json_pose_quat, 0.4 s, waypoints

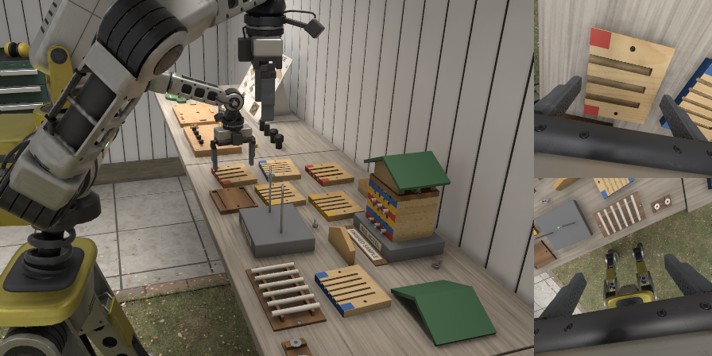R 399 -59 420, 0 0 -100, 0 -100 0, 110. L 370 564 50, 0 0 -100, 96 28 0, 110. Base. Camera 306 -923 666, 11 91 -41, 99 -11 1
{"right": {"position": [0.399, -0.059, 0.420], "rotation": [0.001, -1.000, 0.000, 0.000], "gripper": 0.110}, "left": {"position": [0.370, 0.564, 0.050], "rotation": [0.000, 0.601, 0.799, 0.000], "gripper": 0.110}, "base": [0.000, 0.000, 0.000]}

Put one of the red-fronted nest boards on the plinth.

{"right": {"position": [0.399, -0.058, 0.420]}, "left": {"position": [0.374, 0.566, 0.034], "rotation": [0.036, 0.596, 0.800, -0.065]}}
